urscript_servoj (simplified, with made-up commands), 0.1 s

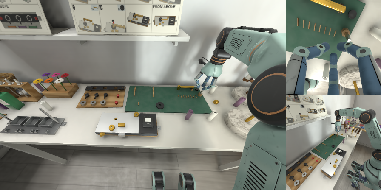R joints 14 18 65 4 83 88, 552 -117 105, 0 1 -100, -20 -98 0, 18, tips 0 -17 147, 14 8 147, -14 8 146. Torso joints 22. Base. Head 3 45. Camera 104 214 468, 70 3 -71, 5 -100 0
servoj([0.2429, 0.3187, 1.1360, 0.0636, 1.4505, 1.5303])
rq_move(223)
set_thumb([0.000, -0.017, 0.147])
set_index([0.014, 0.008, 0.147])
set_middle([-0.014, 0.008, 0.146])
set_torso([0.022])
set_base([0.000, 0.000, 0.0000])
set_head([0.0461, 0.7908])

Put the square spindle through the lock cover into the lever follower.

servoj([0.2769, 0.3810, 1.0397, 0.0630, 1.4841, 1.5400])
set_index([0.015, 0.009, 0.147])
set_middle([-0.015, 0.009, 0.146])
set_base([0.000, 0.000, -0.0001])
